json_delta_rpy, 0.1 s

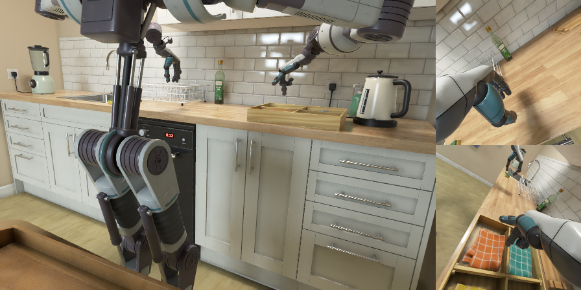R 659 -274 1049, 0 1 -100, 23 97 0, 0, tips 74 104 112, 24 73 157, 8 54 93. L 620 353 1083, 0 1 -100, -100 0 0, 45, tips 21 -25 153, 30 -91 155, 6 -90 154. Base. Camera -654 -606 1128, 86 45 -25, 47 -88 3

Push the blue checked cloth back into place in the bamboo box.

{"right": {"position": {"x": 5.1, "y": -6.6, "z": -0.3}, "rotation": {"roll": 0.2, "pitch": -0.1, "yaw": -3.3}, "thumb": {"thumb_x": 0.3, "thumb_y": -1.1, "thumb_z": -0.8}}}
